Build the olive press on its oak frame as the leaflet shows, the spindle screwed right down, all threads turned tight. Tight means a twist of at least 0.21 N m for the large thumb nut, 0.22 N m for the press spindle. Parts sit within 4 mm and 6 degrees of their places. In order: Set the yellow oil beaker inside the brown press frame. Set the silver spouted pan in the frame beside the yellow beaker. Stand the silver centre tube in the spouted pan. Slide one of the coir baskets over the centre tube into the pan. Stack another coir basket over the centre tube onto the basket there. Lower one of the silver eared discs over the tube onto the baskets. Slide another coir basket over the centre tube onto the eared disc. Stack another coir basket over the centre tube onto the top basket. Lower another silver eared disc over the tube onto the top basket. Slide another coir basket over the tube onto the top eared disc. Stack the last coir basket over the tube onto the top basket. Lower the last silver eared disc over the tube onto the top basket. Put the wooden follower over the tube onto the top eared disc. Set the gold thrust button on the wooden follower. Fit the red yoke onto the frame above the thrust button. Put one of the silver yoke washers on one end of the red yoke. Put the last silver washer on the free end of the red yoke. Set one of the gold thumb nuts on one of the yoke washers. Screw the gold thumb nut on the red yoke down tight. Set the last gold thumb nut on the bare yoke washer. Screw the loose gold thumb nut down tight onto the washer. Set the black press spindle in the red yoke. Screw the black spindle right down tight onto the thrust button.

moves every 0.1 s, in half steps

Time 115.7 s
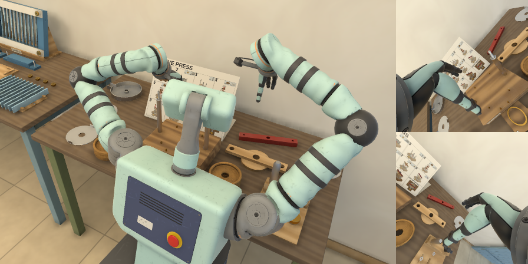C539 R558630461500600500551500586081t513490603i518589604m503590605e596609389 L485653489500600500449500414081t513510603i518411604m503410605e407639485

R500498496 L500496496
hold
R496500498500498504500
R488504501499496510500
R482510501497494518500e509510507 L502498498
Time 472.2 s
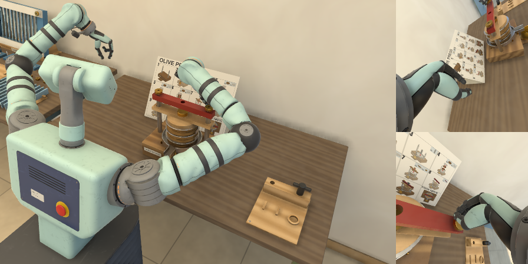C539 R517666494499600500581501559000t523539598i521542603m505552604e540644420 L409651557499600499403499478006t513474604i513447605m506464562e339643511

Rt494511493i495488495m499481492
hold
Ri495487496
Rt493512492m495480491
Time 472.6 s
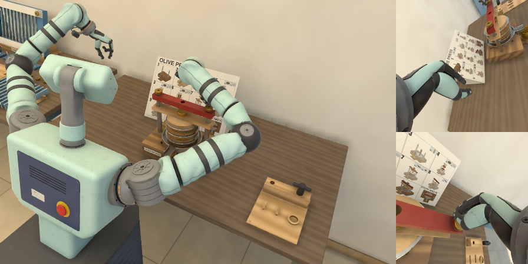C539 R518666494499600500581500559000t524539598i524543605m509551605e540644420 L409651557499600500402499478006t513474604i513447605m506464562e339643510

Rt495511493i493490497m495481492
R493494487t494505495i493493497m496485493
Rt493488502i498507501m500499497
Rt492476504i501521502m500510498
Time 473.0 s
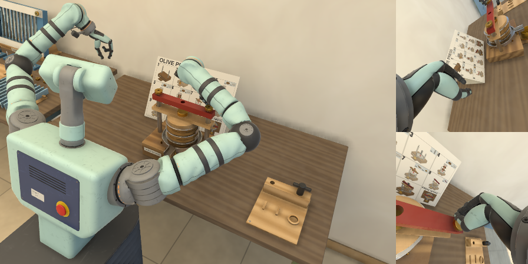C539 R517666494500600500581500559000t522538597i519545606m505553607e540643420 L409651557499600500402499478006t513474604i513447605m506464562e339643510

Rt491474505i502524502m500512499
Rt490475505i500518500m500510499
Rt492483503m500507499
Rt497495502i499501499m500502500
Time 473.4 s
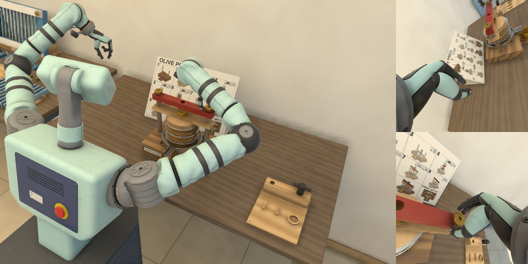C539 R517665492499600500581500559044t512511603i520568607m506566605e540644420 L409650556500600500402500478006t513474604i513447605m506464562e340643511

Rt500501501i500498499m500499500
hold
R498496496500498500500t501503500
R498496494500464500500m500499500
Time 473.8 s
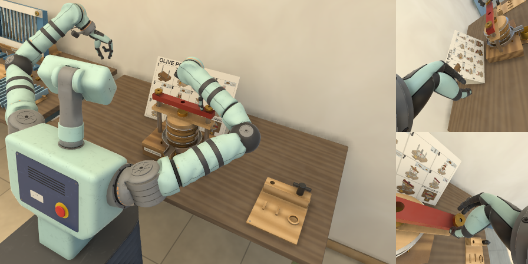C539 R517666493499600500580501559042t512512604i520566606m505565605e540644420 L409651556499600500402499478006t513474604i513447605m506464562e340643511

R498498496500420500500
R500498496502398500500i500499499e519602488
R502498496502396500500t500502501
R504498498502430500500
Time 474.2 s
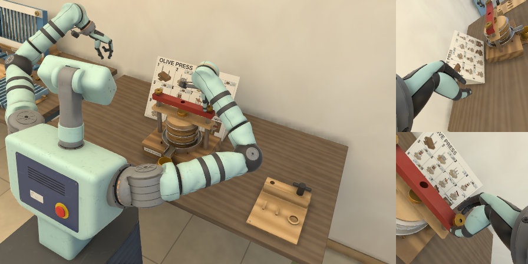C539 R516666492499600500525500597039t512513604i520565605m505565605e544662417 L409651556499600500402499478006t513474604i513447605m506464562e340643511

R502496498502472500500
R498496496500494500500
Rt500501500i500498500m500499500
Rt500505500i500495500m500495500
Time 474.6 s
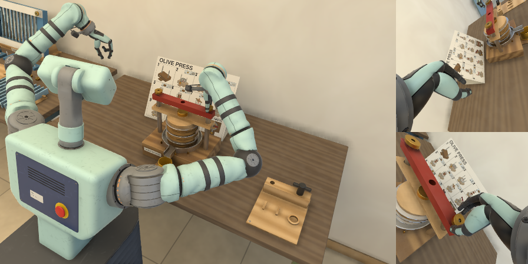C539 R517666492499600500512500599038t512514604i520564605m505565605e544665416 L409651556500600500402499478006t513474604i513447605m506464562e340643511

hold
Ri500495500m500495500
Rt500499500i500495500m500495500
Ri500495500m500495500
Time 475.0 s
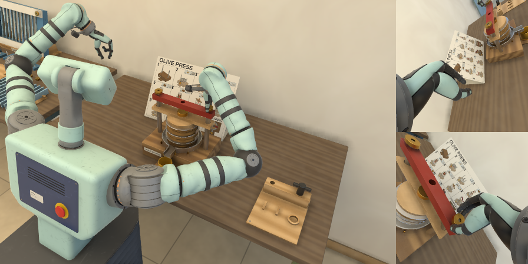C539 R517666492499600500513500599030t513516605i520558605m505559605e544664416 L409651556499600500402499478006t513474604i513447605m506464562e340643511

Ri500495500m500495500
Ri500495500m500501500
Ri500495500
Ri500495500
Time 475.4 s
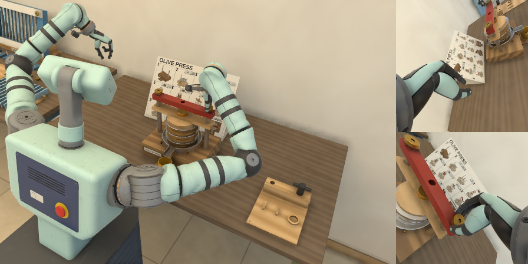C539 R517666492499600500513500599028t512515605i520553606m506558605e544664416 L409651556499600500402499478006t513474604i513447605m506464562e340643511

Rt500506499i499498499m500497499
Rt501515498i498494498m500492498
R500496498500502500500t501517496i498493497m500491497
R500496498500524500500t501519496i499491497m499492497
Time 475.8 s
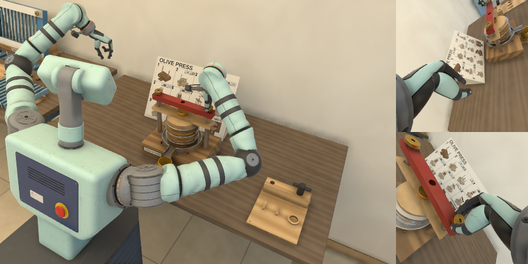C539 R516666492499600500513500599023t513518604i520551605m506556605e544664416 L409651556499600500402499478006t513474604i513447605m506464562e340643511

R500496498500552500500t501521494i499490496m499490496e497466506
R502496498500568500500t501523493i498489496m499488496
R504496496500574498500t502525491i498490496m499485494
R503496494500574498500t504527489m499483492
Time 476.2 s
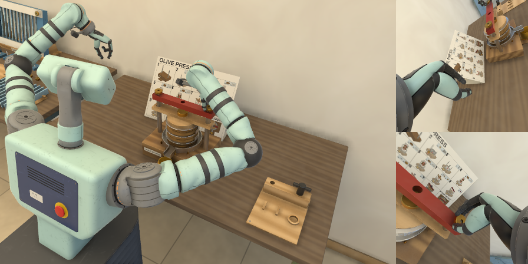C539 R516666493499600500555501583018t510521604i520546604m506558606e543653418 L408651556500600500402500478006t513474604i513447605m506464562e340643511

R505496494500572500500t507528489i498491496m499481491
R507496493500548500500t509529488i498491496m498477490
R507496491500520500500t506528488i497489495m497478491
Rt499522490i498492497m497478491
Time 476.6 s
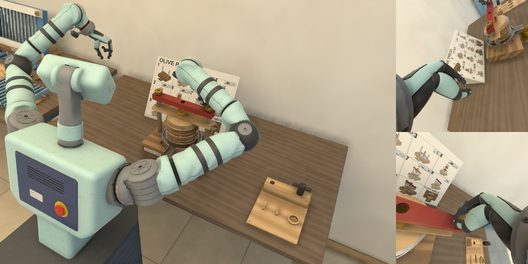C539 R516666494499600500580501560003t517534601i519541602m507557605e540643420 L408651557500600499403499478006t513474604i513447605m506464562e339643511

R507496485500502500500t499519491i498492497m498479492
Ri498490496m497480492
R505488486t499519490i498489495m496479491
R505478486t499519490i498488495m496478491
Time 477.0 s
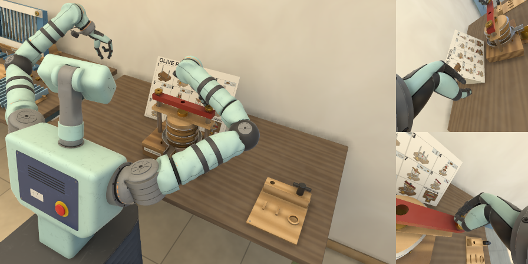C539 R516665494499600500581501559001t517536601i517543604m507556606e539642420 L408651557500600499403499478006t513474604i513447605m506464562e339643510

R507470483i499487494m497477490e496494504
R505464482t499519490i498485493e495492506
R497472486i497484493m496480490
Rt502518491i497483493m498491496
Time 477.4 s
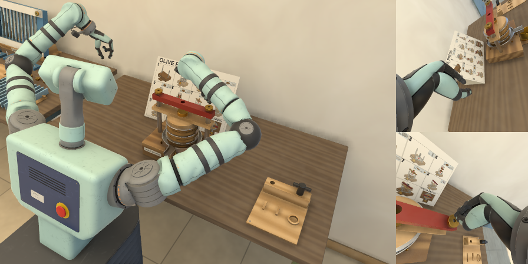C539 R517660491499600500581501559000t515540599i520543605m505537599e539640419 L409650555499600500402499478006t513474604i513447605m506464562e339643510

R498500504t498491505i500500501m501507506
Rt498494505i501499501m501507507
Rt498497504
Rt498501501
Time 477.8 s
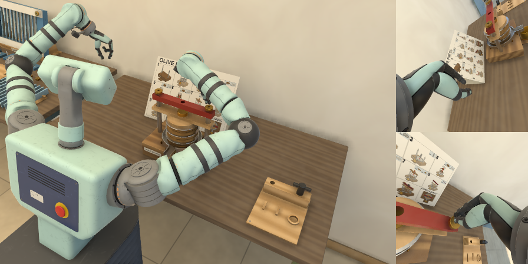C539 R517660493499600499581501559000t514534604i521543606m505541605e538640420 L409651557499600500402499478006t513474604i513447605m506464562e340643511

Rt499503499i499496499m500499500
R500496496500498500500t499501499i499500500m500501500 L500496496
R500498498500492500500t499492500i501508501m500510501
R500500498500490500500t499483501i500519501m501516501
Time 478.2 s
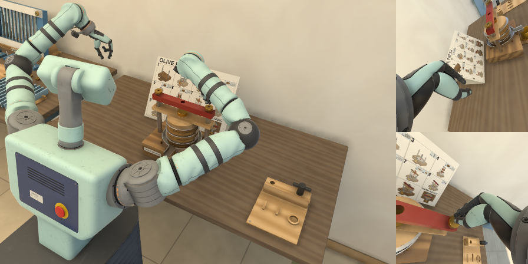C539 R516660492499600500579501561000t513533604i520544606m505544605e539641420 L409651556500600500402499478006t513474604i513447605m506464562e340643511

R502498498500490500500t500481500i500520500m500518500
R500496496500488500500t500486500i500515499m500515500
R500496496500488500500i499508499
R500496496502488500500m500505500
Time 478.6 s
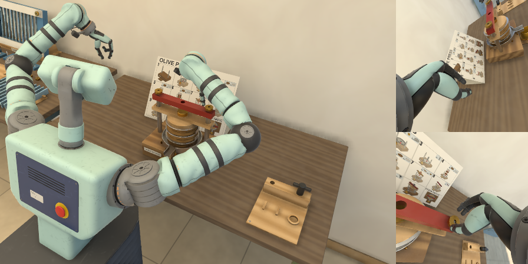C539 R517660492499600499574501568035t513515605i520563606m506563606e540643419 L409651556499600500402499478006t513474604i513447605m506464562e340643511

R500498498502488500500
R502498498500490500500
R502498498500490500500
R500498496500488500500
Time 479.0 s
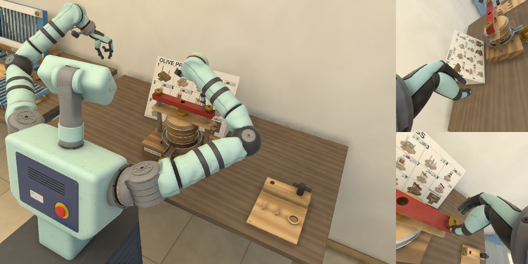C539 R517660493500600500568500574038t513514605i520565606m506565606e541646419 L409651556499600500402499478006t513474604i513447605m506464562e340643511

R500498496500488500500
R500496496500490500500
R500496498500490500500
R500498498500488500500
